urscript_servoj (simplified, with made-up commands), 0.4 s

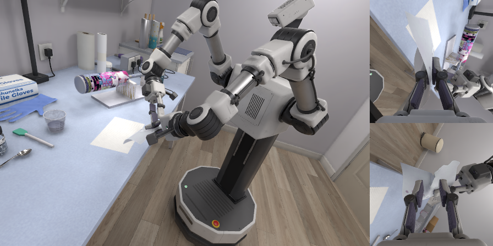R joints 140 -5 108 91 -58 -72, 587 -43 141, 26 83 -50, -18 55 82, 30. L joints 133 -9 89 79 -59 -32, 640 8 138, 15 -80 -57, 18 -55 82, 1. Torso joints 522. Camera 931 453 485, -61 -63 -49, -78 58 23
right: servoj([2.4426, -0.0801, 1.8834, 1.5931, -1.0039, -1.2568])
right: rq_move(176)
left: servoj([2.3298, -0.1594, 1.5470, 1.3782, -1.0236, -0.5553])
left: rq_move(251)
set_torso([0.522])

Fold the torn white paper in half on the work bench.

right: servoj([2.4861, 0.0897, 1.7804, 1.3284, -0.9695, -1.0311])
left: servoj([2.3560, -0.1336, 1.5357, 1.1886, -0.8205, -0.2969])
left: rq_move(254)
